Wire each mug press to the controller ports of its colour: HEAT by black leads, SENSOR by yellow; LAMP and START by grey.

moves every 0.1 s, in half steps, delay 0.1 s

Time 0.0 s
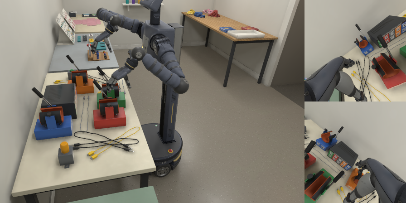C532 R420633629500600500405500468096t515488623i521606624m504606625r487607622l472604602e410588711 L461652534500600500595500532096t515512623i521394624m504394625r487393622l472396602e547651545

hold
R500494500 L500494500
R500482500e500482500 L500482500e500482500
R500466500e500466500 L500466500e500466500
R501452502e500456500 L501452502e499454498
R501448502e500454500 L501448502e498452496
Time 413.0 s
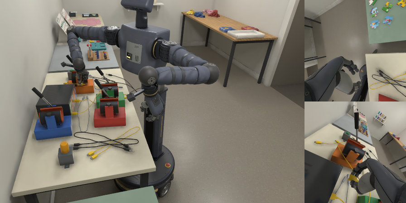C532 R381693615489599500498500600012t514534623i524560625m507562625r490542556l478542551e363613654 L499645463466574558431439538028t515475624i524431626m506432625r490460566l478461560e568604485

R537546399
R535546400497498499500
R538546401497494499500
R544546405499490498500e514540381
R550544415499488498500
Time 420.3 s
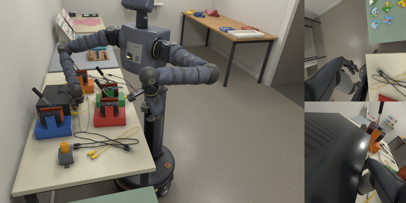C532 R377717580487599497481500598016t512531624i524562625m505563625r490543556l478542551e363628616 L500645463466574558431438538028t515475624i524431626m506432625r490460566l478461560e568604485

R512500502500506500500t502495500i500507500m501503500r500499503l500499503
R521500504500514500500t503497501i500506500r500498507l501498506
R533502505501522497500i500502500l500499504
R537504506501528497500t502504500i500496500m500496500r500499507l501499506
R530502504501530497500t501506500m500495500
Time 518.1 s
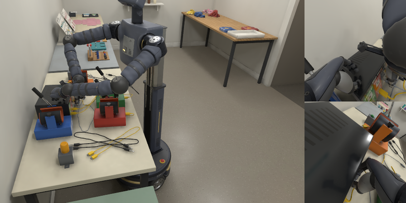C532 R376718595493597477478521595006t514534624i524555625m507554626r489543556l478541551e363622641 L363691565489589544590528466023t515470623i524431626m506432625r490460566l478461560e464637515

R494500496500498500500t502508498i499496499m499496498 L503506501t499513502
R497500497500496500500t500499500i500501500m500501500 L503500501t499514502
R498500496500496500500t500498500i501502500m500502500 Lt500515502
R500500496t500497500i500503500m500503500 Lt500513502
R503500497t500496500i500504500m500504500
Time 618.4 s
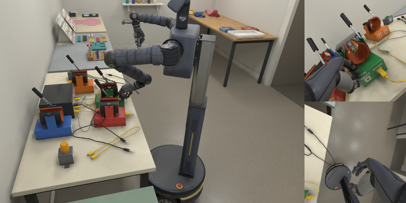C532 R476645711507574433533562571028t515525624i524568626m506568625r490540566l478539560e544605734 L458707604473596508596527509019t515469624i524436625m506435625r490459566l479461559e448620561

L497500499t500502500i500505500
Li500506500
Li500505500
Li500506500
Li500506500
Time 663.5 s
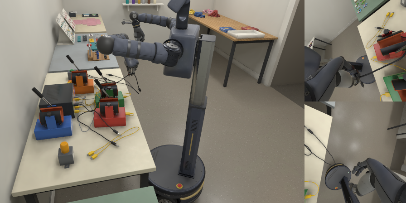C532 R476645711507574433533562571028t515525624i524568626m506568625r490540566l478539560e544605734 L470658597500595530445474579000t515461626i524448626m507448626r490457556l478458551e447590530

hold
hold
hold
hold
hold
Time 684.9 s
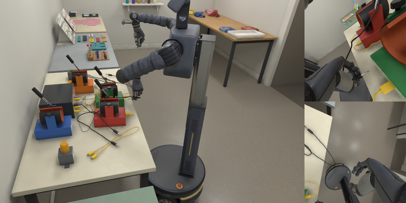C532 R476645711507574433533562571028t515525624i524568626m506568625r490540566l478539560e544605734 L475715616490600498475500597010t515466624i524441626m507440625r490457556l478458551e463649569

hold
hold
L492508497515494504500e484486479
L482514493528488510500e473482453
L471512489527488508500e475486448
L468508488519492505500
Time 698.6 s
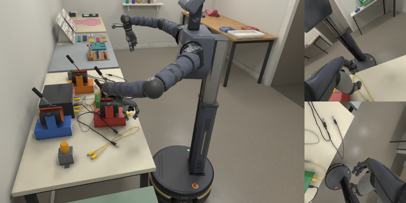C532 R466645684524574437514562578028t515525624i524568626m506568625r490540566l478539560e525605723 L474696517506599492417501445027t515474624i524432625m506432626r490460566l478461560e508618471

L446566432499438503500
L451560438501444502500
L464546452500458500500
L476528469500472500500
L488512488
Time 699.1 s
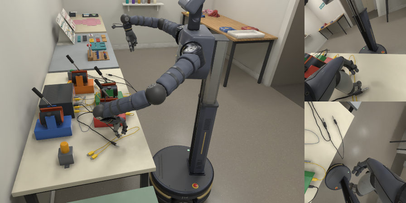C532 R466645683524574437514562578028t515525624i524568626m506568625r490540566l478539560e525605723 L464709503510599495447501415027t515474624i524432625m506432626r490460566l478461560e510624471

L497504497499496503500
hold
hold
hold
L480500509500504500500
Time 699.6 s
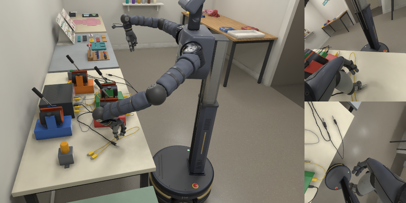C532 R466645684524574437514562578028t515525624i524568626m506568625r490540566l478539560e525605723 L463710502509599495451500413027t515474624i524432625m506432626r490460566l478461560e510625471

L460500518500508500500
L438498527500512500500
L428498529500512500500
L439500526500510500500
L460500519498508501500
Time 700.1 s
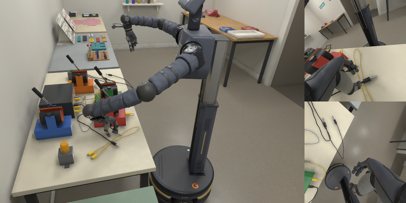C532 R466645684524574437514562578028t515525624i524568626m506568625r490540566l478539560e525605723 L449710507509599495444501417027t515474624i524432625m506432626r490460566l478461560e499628483

L482500508
L494500502
hold
hold
hold
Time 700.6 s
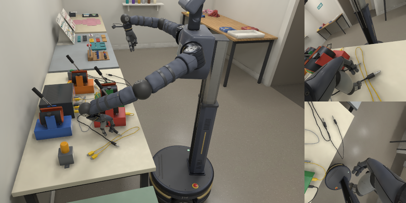C532 R466645684524574437514562578028t515525624i524568626m506568625r490540566l478539560e525605723 L446710509508599494442500419027t515474624i524432625m506432626r490460566l478461560e494629490

hold
L502498499
L505500507504500498500i500501500m500501500
L511500519508500499500
L520502537512500497500
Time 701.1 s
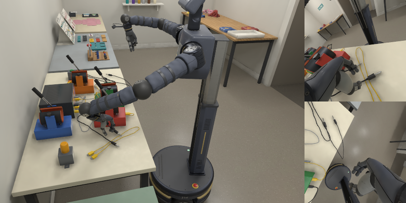C532 R466645684524574437514562578028t515525624i524568626m506568625r490540566l478539560e525605723 L446710510509600495442501419027t515474624i524432625m506432626r490460566l478461560e494629490

L529502551517500495500
L534504557520500496500
L532502558520500496500e512508488
L529502551517500495500e508506494
L520502537514498496500
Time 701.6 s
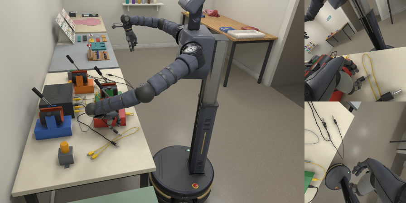C532 R466645684524574437514562578028t515525624i524568626m506568625r490540566l478539560e525605723 L454711525513599511442516420026t515474624i524433625m506433626r490460566l478461560e497632487

L511502521508498499500
hold
L503500501
hold
L500500500
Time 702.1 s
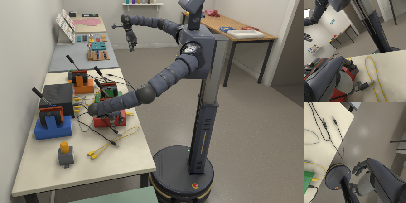C532 R466645684524574437514562578028t515525624i524568626m506568625r490540566l478539560e525605723 L456711529513598516443521421026t515474624i524433625m506433626r490460566l478461560e498633486

hold
L501500497 B500500499
R503500501 B500500498
R503500503 B500500496
R504500505500502500500 L502500499 B500500495
R505500507 L503500497 B500500494
L504500494500498500500 B500500493
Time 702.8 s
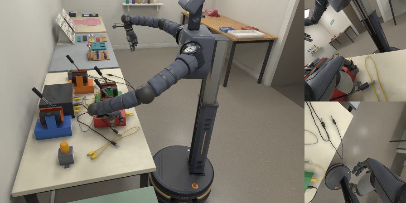C532 R467645685523574437515562577028t515525624i524568626m506568625r490540566l478539560e527605723 L456711529514598516442521421026t515474624i524433625m506433626r490460566l478461560e498633486

R503498503 L506500489 B500500492
R503498503 L505498487500498500500 B500500491
R503500503500502500500 L507498486500496500500 B500500490
R503500503 L507500486500496500500 B500500489
R504500505 L509500485500496500500 B500500488
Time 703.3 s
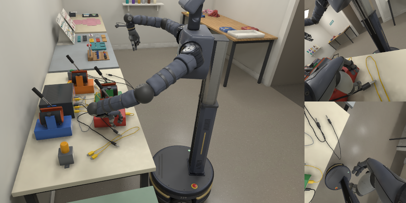C532 R471645689520574436518562577028t515525624i524568626m506568625r490540566l478539560e532605725 L455711530514598516441521422026t515474624i524433625m506433626r490460566l478461560e496632486

R504500505 L510500483500496500500 B500500487
R503500503 L511500480500496500500 B500500486
R503500503500502500500 L512500477500494500500 B500500485
R503500503 L512500477500494500500 B500500485
R503500503 L513500475500494500500 B500500484
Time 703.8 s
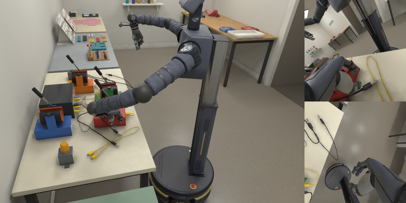C532 R477645696517574435522562576028t515525624i524568626m506568625r490540566l478539560e540605728 L455711532514598516441521422026t515474624i524433625m506433626r490460566l478461560e495631485

L513500475502494499500 B500500483
R503500503 L514500472502494499500 B500500481
R505500502 L514500472500494500500 B499500481
R505500502500502500500 L514500472500492500500 B499500480
R503498503 L517498469500492500500 B500500479
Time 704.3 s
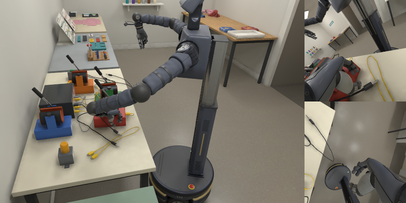C532 R486645703512574434528562574028t515525624i524568626m506568625r490540566l478539560e553605730 L454711533514598516440521423026t515474624i524433625m506433626r490460566l478461560e492630485

R503498503 L518498466500492500500 B500500478
L515500465500492500500 B500500479
L517502464500492500500 B500500478
R503500501 L519500463500492500500 B500500478
L521500463500492500500 B500500477
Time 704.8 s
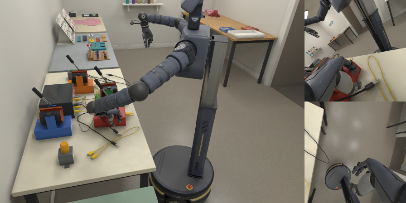C532 R495645710506574433534562571028t515525624i524568626m506568625r490540566l478539560e563605732 L454711533514598516440521423026t515474624i524433625m506433626r490460566l478461560e490628484

R503500503 L521500463500492500500 B500500476
R503500503 L518500462500490500500 B500500476
R503500501500502500500 L520500461499490498500 B499500476
L521500458499490498500 B499500476
R502500499 L520500461500490500500 B500500475
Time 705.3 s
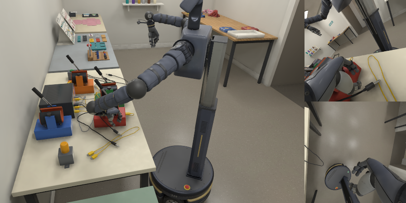C532 R506645717500574433541562567028t515525624i524568626m506568625r490540566l478539560e576605732 L454711534514598515440521423026t515474624i524433625m506433626r490460566l478461560e488625484

R503500501 L520500461500490500500 B500500474
L519500459500492500500 B500500475
L521498458500492500500 B500500475
L522500456500490500500 B500500475
L520500456500490500500 B500500475
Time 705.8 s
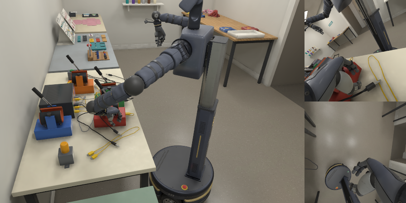C532 R519645723493574433547562563028t515525624i524568626m506568625r490540566l478539560e590605732 L454711534515598515439521424026t515474624i524433625m506433626r490460566l478461560e484621485

L521500458500490500500 B500500475
L521500458500490500500 B500500475
L521500458500490500500 B499500475
L521500458500490500500 B499500475
L521500458500490500500 B500500475
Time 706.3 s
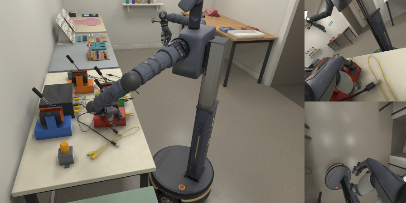C532 R531645728487574434553562558028t515525624i524568626m506568625r490540566l478539560e603605730 L454711534514598515439521423026t515474624i524433625m506433626r490460566l478461560e481617487

L521500458500490500500 B500500475
L521500458500490500500 B500500476
R497500499 L521500458502490499500 B500500477
L521500458502490499500 B500500478
R497500499 L519500459500490500500 B500500478
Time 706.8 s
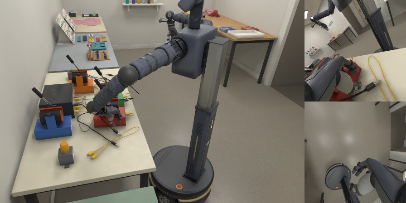C532 R544645732481574435558562553028t515525624i524568626m506568625r490540566l478539560e615605727 L454711534514598516439521423026t515474624i524433625m506433626r490460566l478461560e477611491

R497500499500498500500 L518500462500492500500 B500500478
L517500464500492500500 B500500478
R498500501 L517500464499492498500 B500500479
R497500499 L520500465500492500500 B500500480
R496498500 L519500463500492500500 B500500481
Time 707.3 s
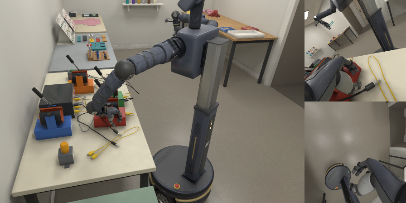C532 R556645734476574437562562548028t515525624i524568626m506568625r490540566l478539560e628605723 L454711534515598516439522423026t515474624i524433625m506433626r490460566l478461560e472606497

R496498500 L517500464500492500500 B499500482
R496500500 L516500467500492500500 B499500483
R497500499 L515500469500492500500 B500500483
R497500499500498500500 L514500472500494500500 B500500484
L514500472500494500500 B500500485
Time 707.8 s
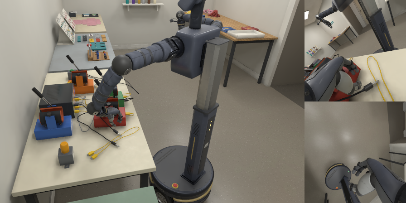C532 R564645734472574439565562545028t515525624i524568626m506568625r490540566l478539560e634605720 L454711533514598516440522423026t515474624i524433625m506433626r490460566l478461560e469603501

R496500500 L514500472500494500500 B500500486
L513500475500494500500 B500500486
R496500500 L511500476499494498500 B500500488
R496500500 L512500477500494500500 B500500489
R494500501500498500500 L510500478500494500500 B500500490
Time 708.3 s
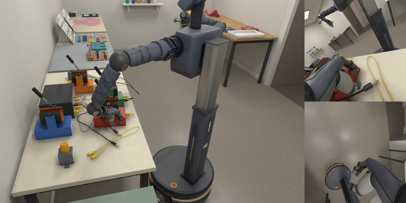C532 R571645735469574440567562542028t515525624i524568626m506568625r490540566l478539560e640605717 L455711532515598516440522423026t515474624i524433625m506433626r490460566l478461560e466601505

R496500500 L509500481 B500500491
R496500500 L508500483500496500500 B500500492
R496500500 L509500485 B500500493
R496500500 L507500486498496501500 B500500494
R496500500500498500500 L506500489 B500500495
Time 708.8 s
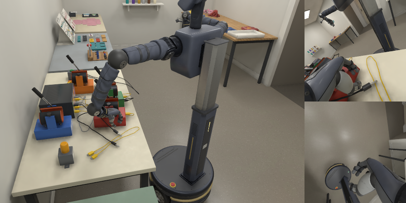C532 R574645735468574441568562540028t515525624i524568626m506568625r490540566l478539560e643605716 L455711531514598516441522422026t515474624i524433625m506433626r490460566l478461560e464599508

R496500500 L506500489500498500500 B500500496
R494500501 L505500491
R493500499 L503500492500498500500
R493498499500498500500 L502498495e506500493
L503498497
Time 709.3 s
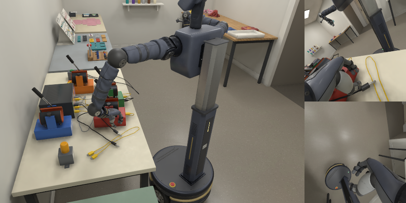C532 R574645735468574441568562540028t515525624i524568626m506568625r490540566l478539560e643605715 L456711530514598516442521421026t515474624i524433625m506433626r490460566l478461560e463599509

R498500501 L501500497
hold
hold
hold
L491516500493500499500i500499500m500499500
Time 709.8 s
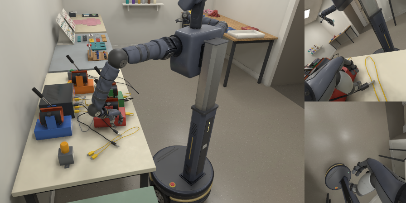C532 R573645735468574441567562541028t515525624i524568626m506568625r490540566l478539560e642605716 L456711529514598516442521421026t515474624i524433625m506433626r490460566l478461560e464599508

L483534496488502497500
L484542498485502496500
L487542499488502497500
L493536499493502499500
L499528498
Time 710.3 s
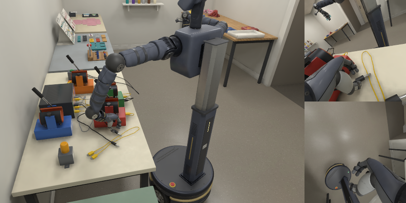C532 R573645735468574441567562541028t515525624i524568626m506568625r490540566l478539560e642605716 L453720528517598506442515420027t515474624i524432625m506432626r490460566l478461560e460606512

L500522500498500501500
L500518500t500497501i500504500m500505500
L500510500i500505500m500506500
L501508502t500497501i500505500m500506500
Lt500496500i500505500m500506500
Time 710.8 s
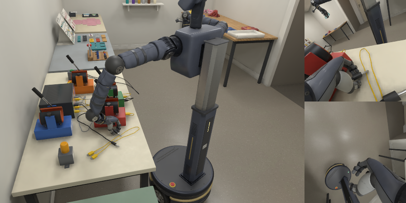C532 R574645735468574441567562541028t515525624i524568626m506568625r490540566l478539560e642605716 L453724528516599504441513420020t515471625i524436625m506437626r490460566l478461560e459610514

Lt500495500i500505500m500506500
Lt500494500i500505500m500506500
Lt500494500i500505500m500506500
Lt500495500i500505500m500506500
Lt500499500i500506500m500506500
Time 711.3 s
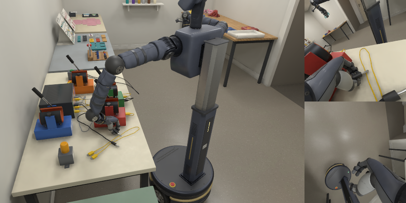C532 R574645735468574441567562541028t515525624i524568626m506568625r490540566l478539560e642605716 L452724528516599504441513420007t515466625i524442626m506445626r490460566l478461560e459610514

Li500501499m500506499
Lt500495499i499504499m500503499
Lt501486496i498508497m499505497r500500498l501500498
Lt502478492i497512496m499507495r500500497
Lt502477491i497513495m499508495l501500497
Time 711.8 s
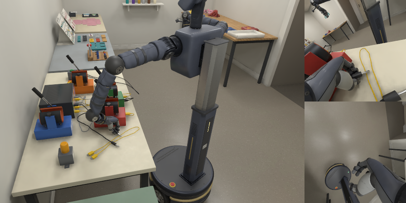C532 R574645735468574441567562541028t515525624i524568626m506568625r490540566l478539560e642605716 L452725528516599504441513420000t516460624i524446626m506453624r490460564l479461558e459610514

Lr500500497
hold
L503502501t501485494i498509496m500503498l500500499
Lt500498499i499499499m500492501r500500501l500500501
L503500501t499512501i500489500m501481502r500500502l500500502
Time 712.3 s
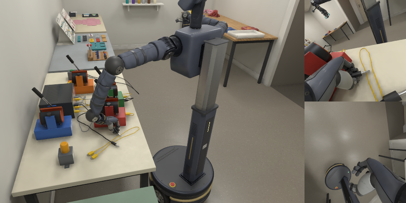C532 R574645735468574441567562541028t515525624i524568626m506568625r490540566l478539560e642605716 L453725528516599505441513420000t516459623i524446625m506453623r490460562l479461556e459611515

Lt499516501i500487500m500480502l500501502
L500498500t499519501i501487500r500500503l500500502
L500496500t499517501i500494500l500500502
L496492502t499514501m500498500
L493486503t499509501
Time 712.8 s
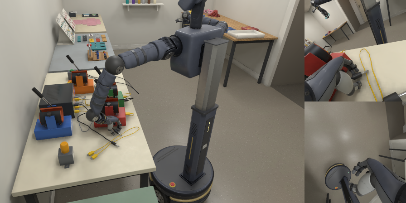C532 R574645735468574441567562541028t515525624i524568626m506568625r490540566l478539560e642605716 L453724528517599505441514420030t515476624i524431625m506432625r490460566l478461559e459610514

L493488503t500499501
L497494503t500494500
hold
L500500500t500496500
hold
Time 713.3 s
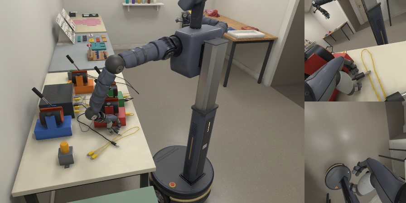C532 R573645735468574441567562541028t515525624i524568626m506568625r490540566l478539560e642605716 L452722529517598505441514420029t515475624i523431625m506432625r490460566l478461560e459608514

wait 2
L507498495504494514500
L512496493507488527500
L513494490508484534500
L512496493507484536500
L510498493505486533500
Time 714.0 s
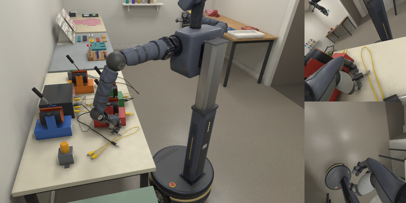C532 R573645735468574441567562541028t515525624i524568626m506568625r490540566l478539560e642605716 L453722528500600509446508416028t515475625i523431625m506432625r490460566l478461560e462602510

L507498495502490525500t500495500i500503500m500504500
L502500499502494514500i500504500m500505500
L500500500t500495500i500504500m500505500
Lt500495500i500504500m500505500
Lt500495500i500504500m500505500
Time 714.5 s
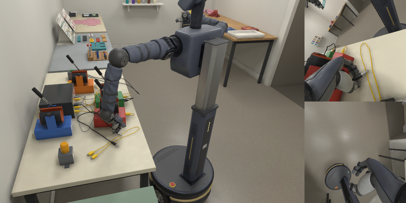C532 R573645735468574441567562541028t515525624i524568626m506568625r490540566l478539560e642605716 L454721527480597511452500412020t515470625i523435625m506436625r490460566l478461560e465598508

Lt500495500i500505500m500505500
Lt500499500i500505500m500503500
Lt500498499i500501500m500501499
Lt500493498i500501499m500503498r500500499l500500499
Lt501488497i499502499m500504498r500500497l501500497
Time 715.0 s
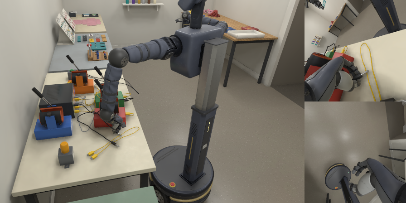C532 R573645735468574441567562541028t515525624i524568626m506568625r490540566l478539560e642605716 L454721527480597511452500412013t515468625i524440626m506441626r490460566l478461560e465598508

Lt501486496i499505498m499506498
Lt501488496r500500497l501499497
Li499506498m499507497r500500497l501499497
Lm500507497
Lr500500497l500500498
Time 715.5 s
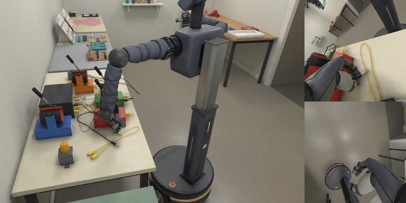C532 R573645735468574441567562541028t515525624i524568626m506568625r490540566l478539560e642605716 L454721527481597511452500412011t515466624i523439625m506441625r490460561l479460555e465598508

hold
Lr500499497l500500498
hold
hold
Lr499499498l500499499
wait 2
L498504501493500488500m500506498r500498499l500499499
L497508503484500474500t500490497i500505499
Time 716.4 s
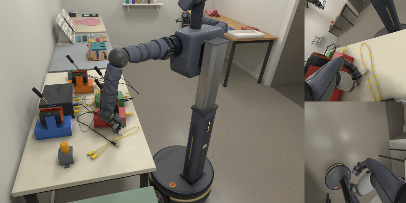C532 R573645735468574441567562541028t515525624i524568626m506568625r490540566l478539560e642605716 L454721527481597511452501412011t515466624i523439625m506441625r490459556l478459552e465598508

L495510504482500469500m500505498
L494510502483500470500t500491498
L496510500487500475500
L497508499490500482500i499504499
L500506500493500490500t501490497
